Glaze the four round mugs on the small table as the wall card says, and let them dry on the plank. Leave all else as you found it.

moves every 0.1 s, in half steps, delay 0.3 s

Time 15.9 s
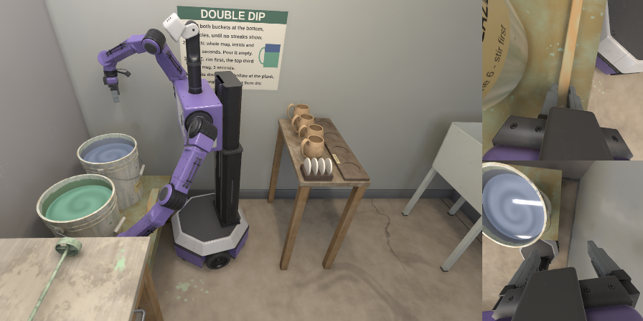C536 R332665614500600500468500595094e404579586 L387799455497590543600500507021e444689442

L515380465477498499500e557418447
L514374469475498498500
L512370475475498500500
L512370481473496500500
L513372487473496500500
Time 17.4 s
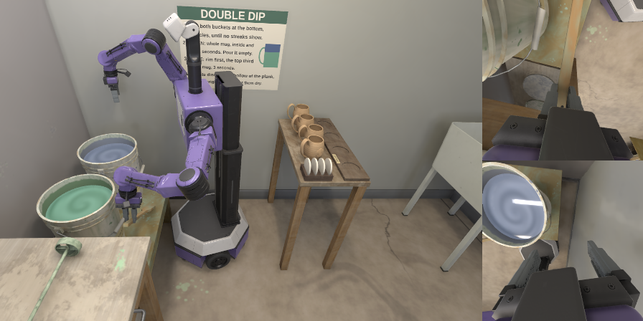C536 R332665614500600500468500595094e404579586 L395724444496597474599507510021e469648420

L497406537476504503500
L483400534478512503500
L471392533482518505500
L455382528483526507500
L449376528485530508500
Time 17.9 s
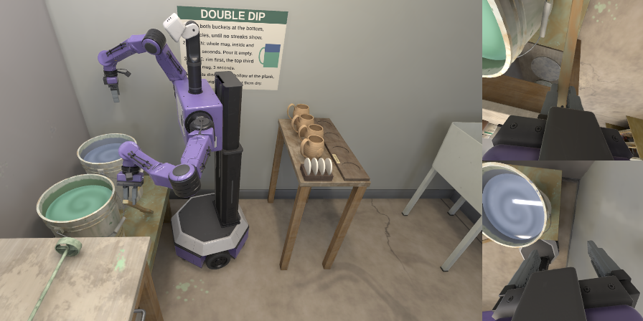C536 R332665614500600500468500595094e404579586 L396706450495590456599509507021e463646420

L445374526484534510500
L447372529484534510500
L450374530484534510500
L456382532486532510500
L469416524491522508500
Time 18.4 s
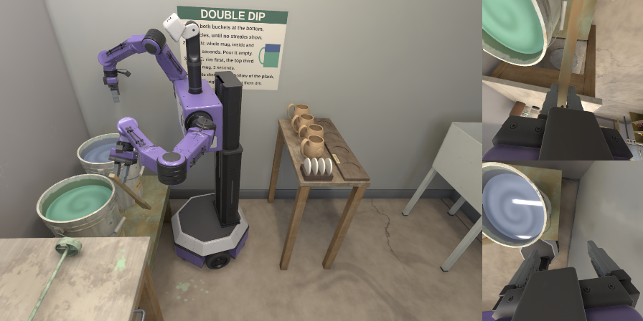C536 R332665614500600500468500595094e404579586 L387681456482583447598512485021e453635422

L485456514496512505500
hold
hold
hold
L500500500
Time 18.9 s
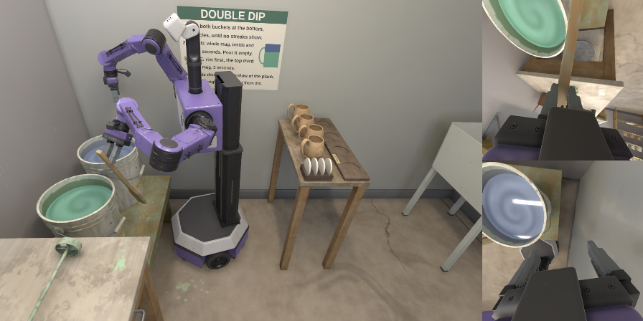C536 R332665614500600500468500595094e404579586 L379662461468577445593515467021e448625425

L494478506497506501500
L481440519492518504500
L473402533489528507500e486462517
L468384542486532510500e485456520
L471380545486534512500e489454522
L473382546484534512500e491452522
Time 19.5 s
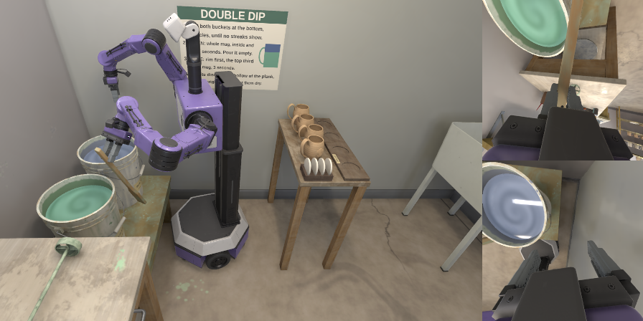C536 R332665614500600500468500595094e404579586 L378659462466576444592514463021e448623426

L477382545484536510500e495454523
L481384546484536510500e495458523
L486386550484536510500
L490388549484536510500
L495390549484534510500
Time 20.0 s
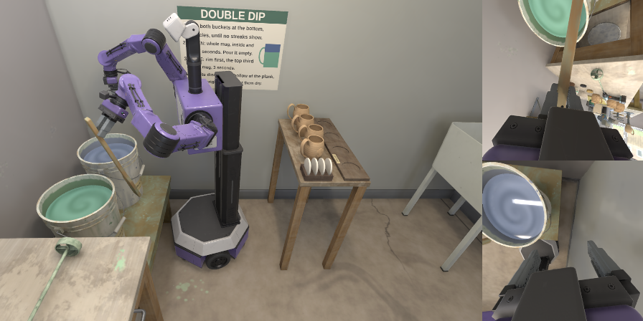C536 R332665614500600500468500595094e404579586 L372635471448567447579513440021e445613430

L499392550484536510500
L501394549484536512500
L505396550484536512500
L503402543486534510500
L500410534487530508500
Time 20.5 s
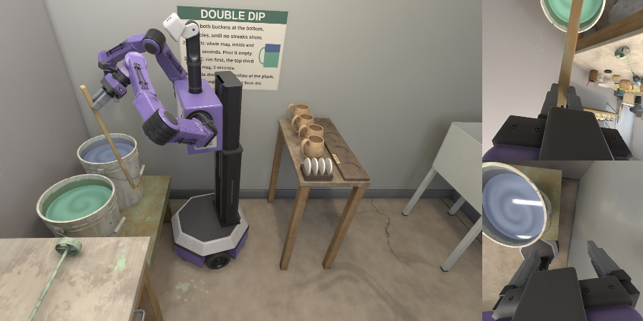C536 R332665614500600500468500595094e404578586 L370611481432558455560508420021e445604435

L481426513489524507500
L456446488492514506500
L429466460
L406482438497498501500
L394490426499494502500e461524502
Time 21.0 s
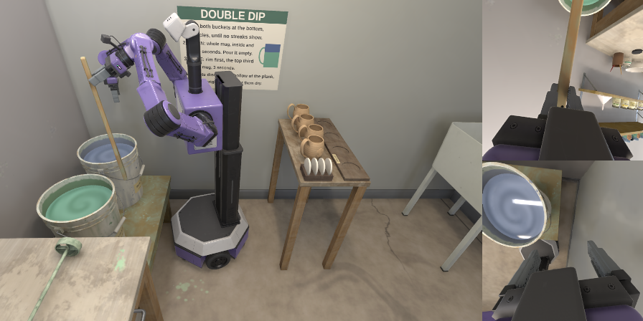C536 R332665614500600500468500595094e404578586 L370591489420550467539502408021e446599439

L389496422499492502500
L390496423500492500500
L394498424500492500500
L410496435500492500500
L436498452
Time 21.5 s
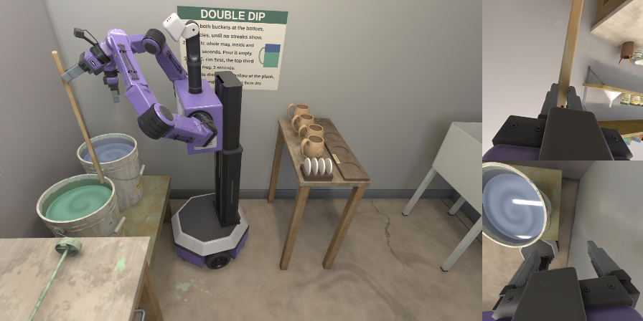C536 R332665614500600500468500595094e404579586 L351586478419547466539500408021e440603439

L461498471
L482498486
hold
hold
hold
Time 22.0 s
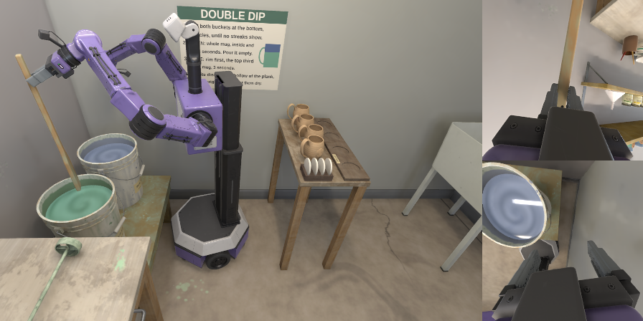C536 R331665614500600500468500595094e404579586 L333586465420548462543500410021e433605442

L500544500499498502500
L500590500
L498626499497496501500
L499636497498498499500e506562462
L500636500498498499500
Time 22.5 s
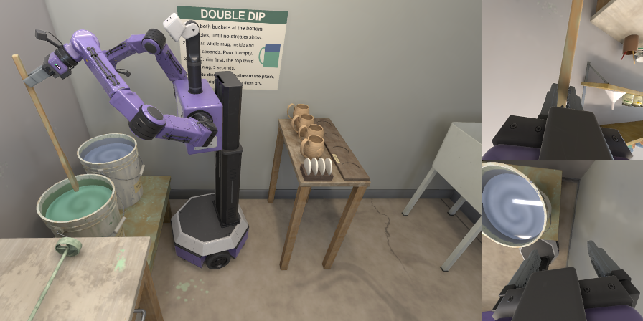C536 R332665614500600500468500595094e404579586 L332587464420547462543501410021e432606442

L499638502
L501638503
L502638501
L502638501
L503636499
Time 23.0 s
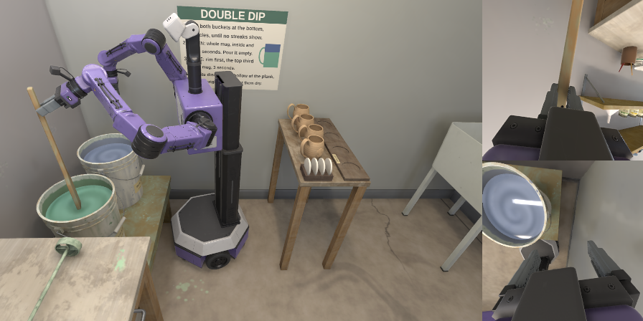C536 R332665614500600500468500595094e404579586 L332615464420544460545501411021e434619433

L502634501
L502624501e498552493
L502598501
L504574501
L515574505
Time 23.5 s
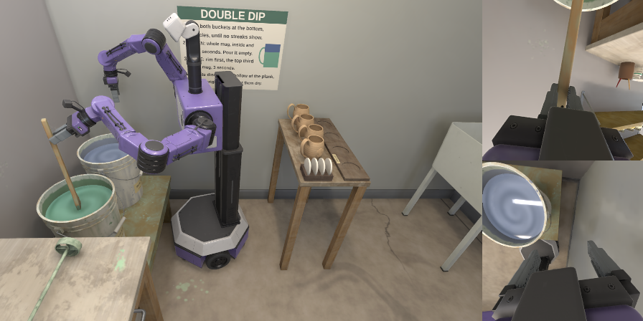C536 R332665614500600500468500595094e404579586 L332644464419544460545501411021e436631429

L527590507499500496500
L537598491
L534592467498500493500
L515576442496498494500
L487562429494498498500
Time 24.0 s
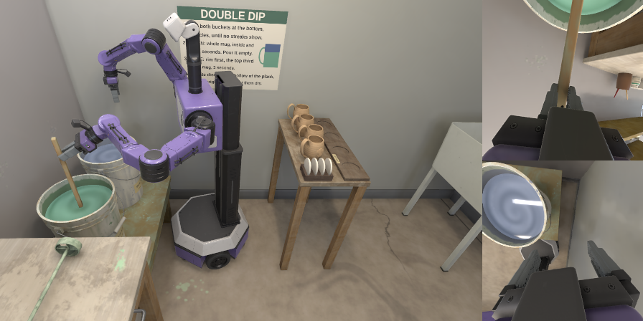C536 R332665614500600500468500595094e404578586 L334663465420544460545500411021e437639427

L445544436495500503500
L413530457496500505500
L399516507500500506500
L406504556504500506500e411516549
L440498602510500503500
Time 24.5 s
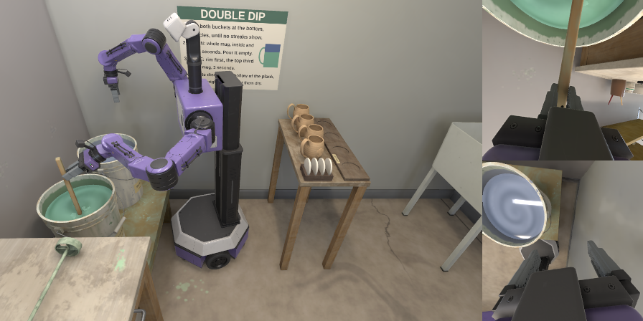C536 R332665614500600500468500595094e404578586 L334679454420543458545498411021e443645425

L480496622511500499500
L530496621511502497500
L569498600509502497500
L602502562506502494500
L618500519501500490500
